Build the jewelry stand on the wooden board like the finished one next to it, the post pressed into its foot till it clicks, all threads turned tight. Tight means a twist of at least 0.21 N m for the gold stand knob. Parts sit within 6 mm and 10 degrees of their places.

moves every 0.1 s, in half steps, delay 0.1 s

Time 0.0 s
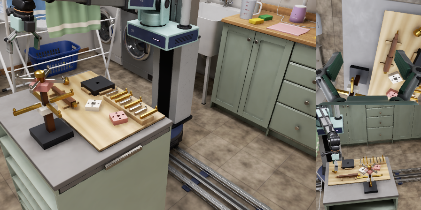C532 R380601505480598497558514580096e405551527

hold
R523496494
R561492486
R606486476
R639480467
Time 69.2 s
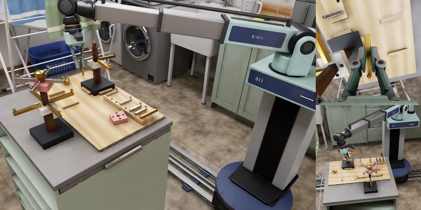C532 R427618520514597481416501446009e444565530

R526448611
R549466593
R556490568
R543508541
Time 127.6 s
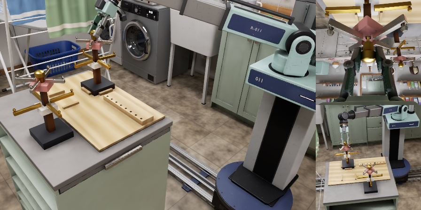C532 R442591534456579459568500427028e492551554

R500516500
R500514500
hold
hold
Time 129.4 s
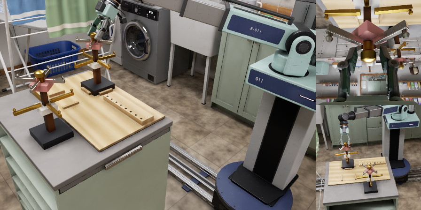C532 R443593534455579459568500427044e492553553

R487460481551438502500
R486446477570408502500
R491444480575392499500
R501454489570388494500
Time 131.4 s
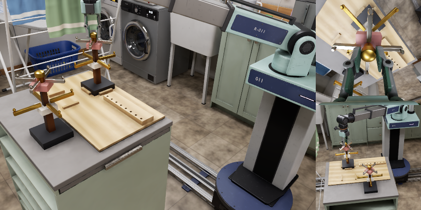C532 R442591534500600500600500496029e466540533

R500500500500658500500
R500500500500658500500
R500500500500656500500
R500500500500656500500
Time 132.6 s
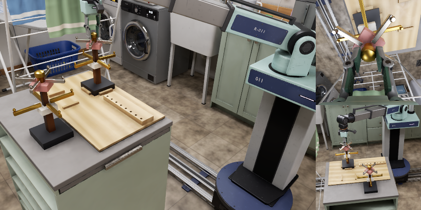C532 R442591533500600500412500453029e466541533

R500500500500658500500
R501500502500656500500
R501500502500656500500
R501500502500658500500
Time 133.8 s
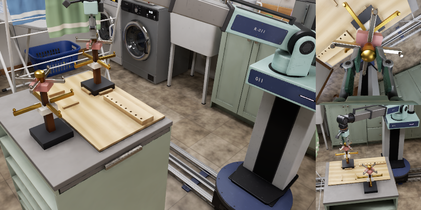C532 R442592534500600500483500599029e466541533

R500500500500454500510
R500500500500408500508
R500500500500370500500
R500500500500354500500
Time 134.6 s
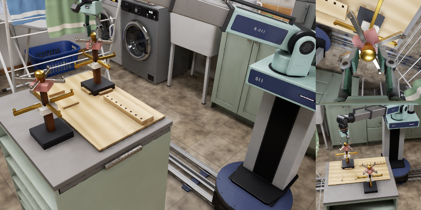C532 R442591534500600500404500529037e466541533

R500500500500348500500
R500500500500348500500
R500500500500348500500
R500500500500348500500
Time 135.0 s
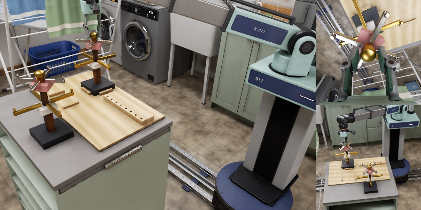C532 R442591534500600500414500448037e466541533

R500500500500348500500
R500500500500348500500
R500500500500348500500
R500500500500350500500
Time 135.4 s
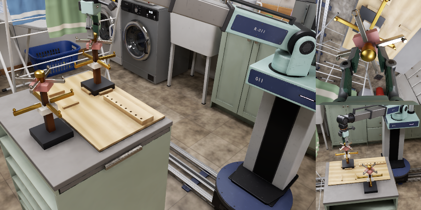C532 R442591534500600500481500402037e466541533

R500500500500350500500
R500500500500348500500
R500500500500348500500
R500500500500348500500
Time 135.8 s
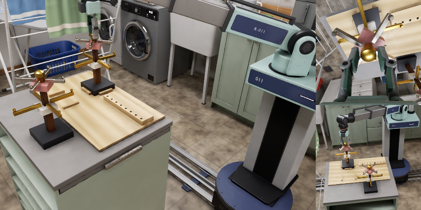C532 R442591534500600500560500420037e466541533

R500500500500348500500
R500500500500348500500
R500500500500348500500
R500500500500348500500
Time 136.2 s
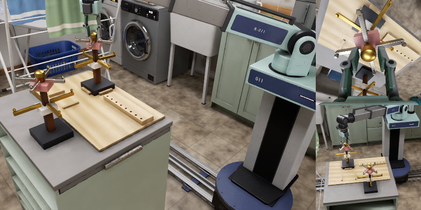C532 R442591534500600500600500492037e466541533

R500500500500348500500
R500500500500348500500
R500500500500348500500
R500500500500356500500
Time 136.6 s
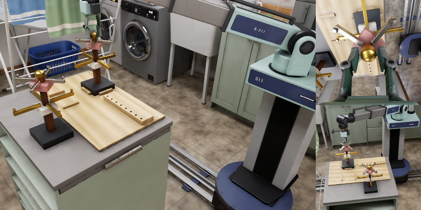C532 R442591534501600500572499569037e466541533

R500500500500396500500
R500500500500440500500
hold
hold
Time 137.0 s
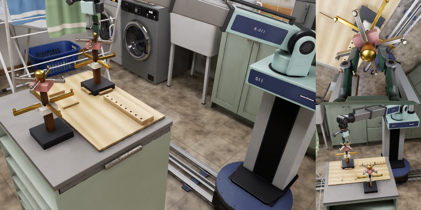C532 R442591534500600500525499597037e466541532

hold
hold
R500500500500546500489
R500500500500594500500
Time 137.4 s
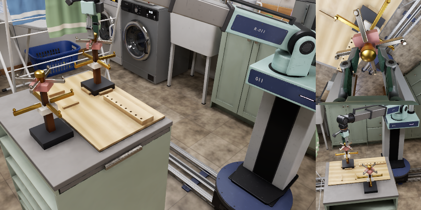C532 R442591534500600500524499597037e466541532

R500500500500632500500
R500500500500646500500
R500500500500650500500
R500500500500652500500
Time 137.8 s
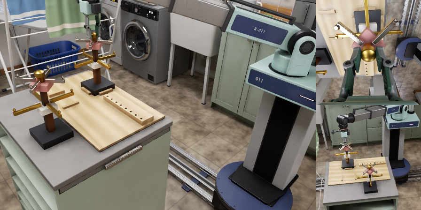C532 R442591534501600500580499560029e466541533

R500500500500652500500
R500500500500652500500
R500500500500652500500
R500500500500652500500
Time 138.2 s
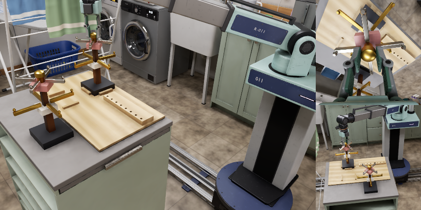C532 R442592534501600500598499480029e466541533

R500500500500652500500
R500500500500652500500
R500500500500652500500
R500500500500652500500
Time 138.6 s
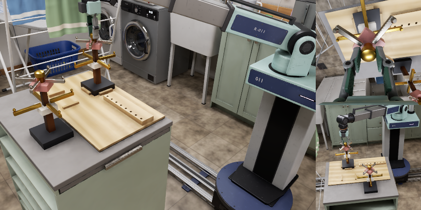C532 R442592534500600499551499414029e466541533

R500500500500652500500
R500500500500652500500
R500500500500652500500
R500500500500652500500
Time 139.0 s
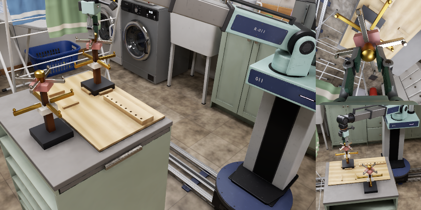C532 R442592534500600500470499405029e466541533

R500500500500652500500
R500500500500652500500
R500500500500652500500
R500500500500652500500
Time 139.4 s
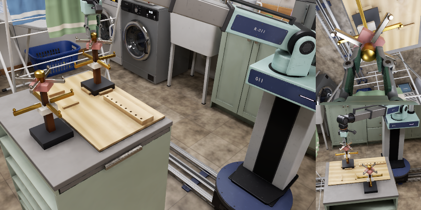C532 R442592534500600500409500459029e466541533

R500500500500652500500
R500500500500652500500
R500500500500652500500
R500500500500652500500
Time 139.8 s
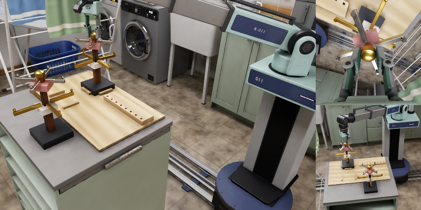C532 R442592534500600500409500541029e466541532

R500500500500652500500
R500500500500644500500
R500500500500606500500
hold
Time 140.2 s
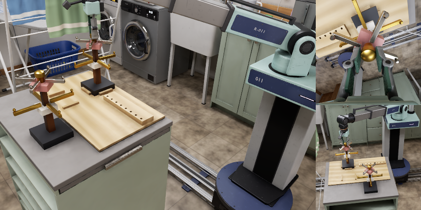C532 R442592534500600501467500594029e466541532

hold
hold
hold
hold
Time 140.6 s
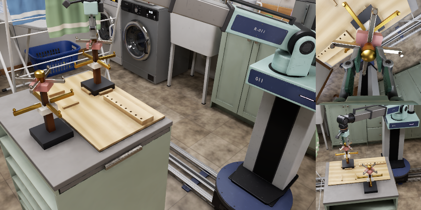C532 R442592534500600501483499599029e466541532

R500500500500454500510
R500500500500408500508
R500500500500370500500
R500500500500354500500
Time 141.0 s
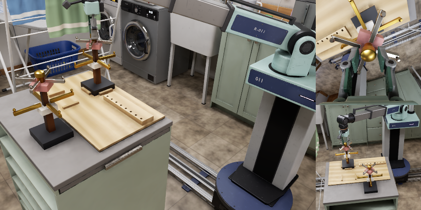C532 R442592534500600501457499590039e466541532

R500500500500350500500
R500500500500348500500
R500500500500348500500
R500500500500348500500
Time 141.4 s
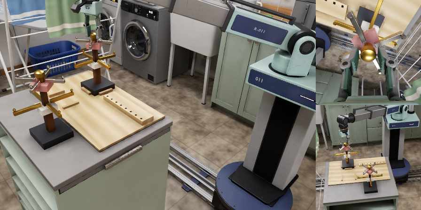C532 R442592534500600500404499529037e466541532

R500500500500348500500
R500500500500348500500
R500500500500348500500
R500500500500348500500
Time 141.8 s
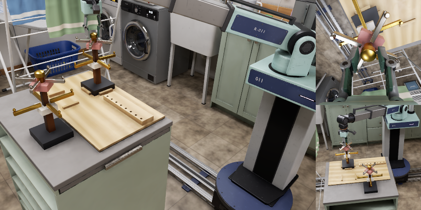C532 R442592533499600500414499448037e466541533

R500500500502348499500
R500500500502348499500
R500500500500348500500
R500500500500348500500
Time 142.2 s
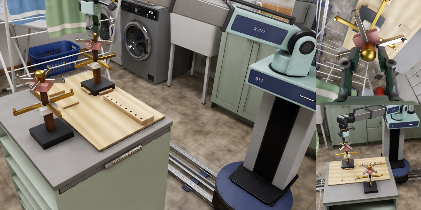C532 R442592534500600500481500402037e466541533

R500500500500348500500
R500500500500350500500
R500500500500350500500
R500500500500348500500
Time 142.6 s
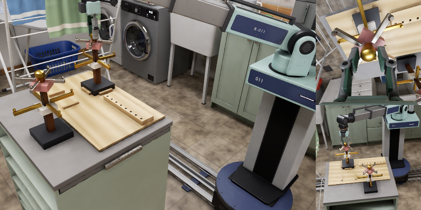C532 R442592533500600499561500420037e466541533

R500500500500348500500
R500500500500348500500
R500500500500348500500
R500500500500348500500
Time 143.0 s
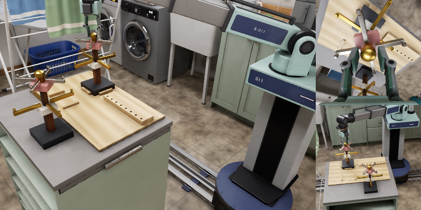C532 R442592534500600499600500492037e466541533

R500500500500348500500
R500500500501348502500
R500500500501348502500
R500500500500356500500
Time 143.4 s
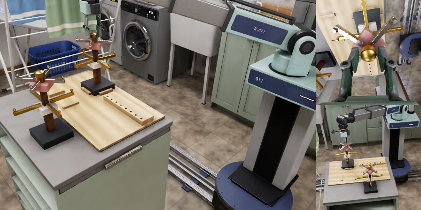C532 R442592534500600500572500569037e466541533

R500500500500396500500
R500500500500440500500
hold
hold
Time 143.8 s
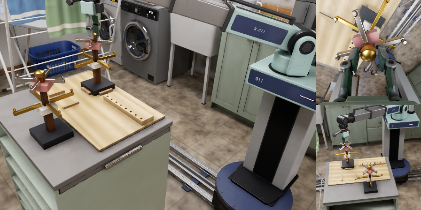C532 R442592534500600500525500597037e466541533

hold
hold
R500500500500546500489
R500500500500594500500
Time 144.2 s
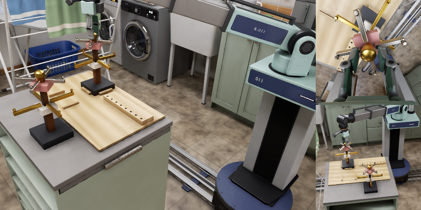C532 R442592534500600500524500597037e466541533

R500500500500632500500
R500500500500646500500
R500500500500650500500
R500502500500652500500
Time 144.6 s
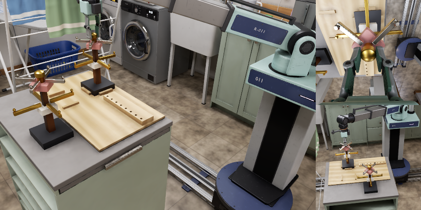C532 R442592534500600500580500560029e466541533

R500502500500652500500
R500502500500652500500
R500502500500652500500
R500500500500652500500
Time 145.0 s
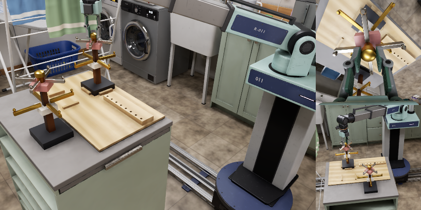C532 R442592534500600500598500480029e466541533

R500500500500652500500
R500502500500652500500
R500502500500652500500
R500502500500652500500
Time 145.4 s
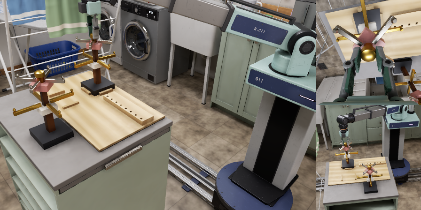C532 R442592534500600500551500414029e466541533

R500502500500652500500
R500500500500652500500
R500500500500652500500
R500502500500652500500
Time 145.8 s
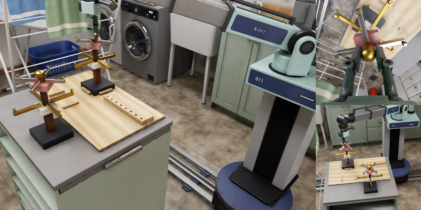C532 R442592534500600500470500405029e466541533

R500502500500652500500
R500502500500652500500
R500502500500652500500
R500500500500652500500
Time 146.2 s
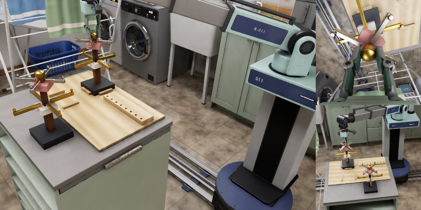C532 R442592534500600500409500459029e466541533

R500500500500652500500
R500502500500652500500
R500502500500652500500
R500502500500652500500
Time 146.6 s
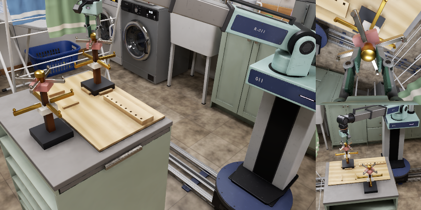C532 R442592534500600500409500541029e466541533

R500502500500652500500
R500500500500644500500
R500500500500606500500
hold
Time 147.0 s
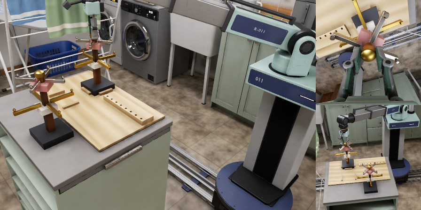C532 R442592534500600500467500594029e466541533

hold
hold
hold
hold
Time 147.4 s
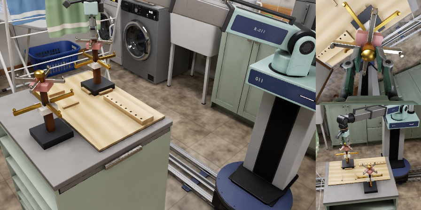C532 R442592534500600500484500599029e466541533

R500500500500454500508
R500500500500408500500
R500500500500370500500
R500500500500354500500
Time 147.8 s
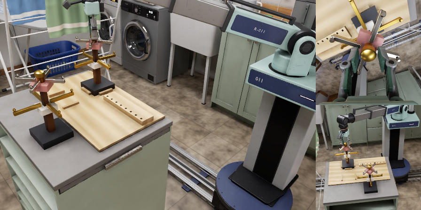C532 R442592534500600500457500590037e466541533

R500500500500350500500
R500500500500348500500
R500500500500348500500
R500500500500348500500
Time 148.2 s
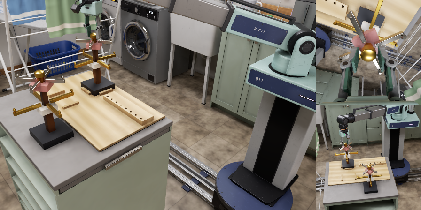C532 R442592534500600500404500529037e466541533

R500500500500348500500
R500500500500348500500
R500500500500348500500
R500500500500348500500
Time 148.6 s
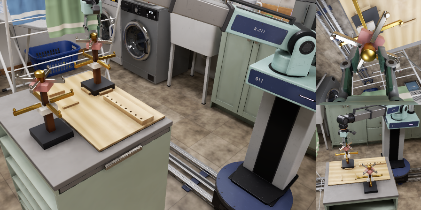C532 R442592534500600500414500448037e466541533

R500500500500348500500
R500500500500348500500
R500500500500348500500
R500500500500348500500
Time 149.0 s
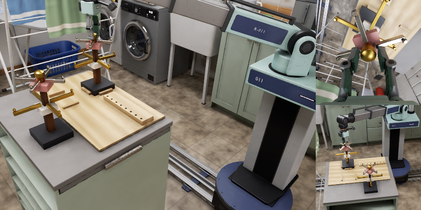C532 R442592534500600500481500402037e466541533

R500500500500348500500
R500500500500348500500
R500502500500350500500
R500502500500350500500
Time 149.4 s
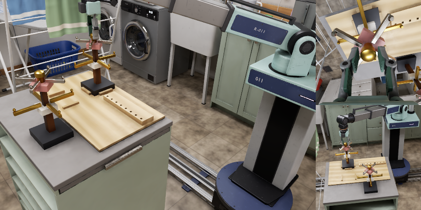C532 R442592534500600500561499421037e466541533

R500500500500348500500
R500500500500348500500
R500500500500348500500
R500500500500348500500
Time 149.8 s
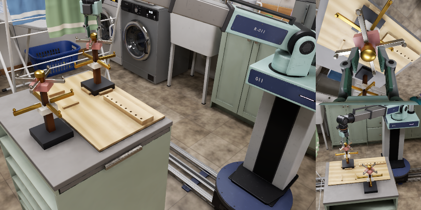C532 R442592534501600500600499492037e466541533

R500500500500348500500
R500500500500348500500
R500500500500348500500
R500500500500356500500
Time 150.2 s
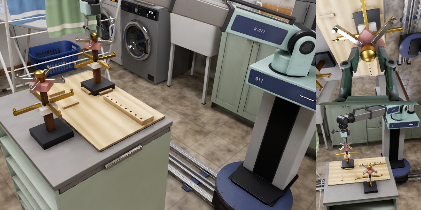C532 R442592534501600500573499569037e466541533

R500500500500394500500
hold
hold
hold
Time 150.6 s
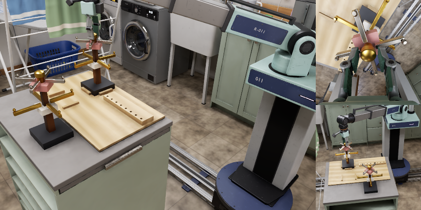C532 R442592534500600501525499597037e466541532

hold
hold
R500500500498546501489
R500500500500594500500
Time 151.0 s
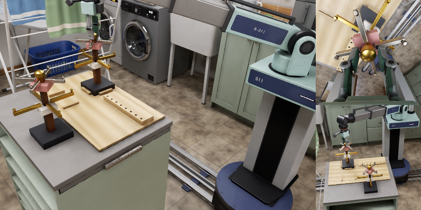C532 R442592534500600501525499597037e466541532

R500500500500632500500
R500500500500646500500
R500500500500650500500
R500500500500650500500
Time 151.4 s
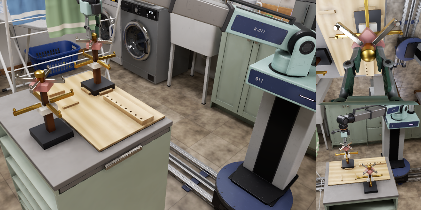C532 R442592534500600500580500560029e466541533

R500500500500652500500
R500500500500652500500
R500500500500652500500
R500500500500652500500
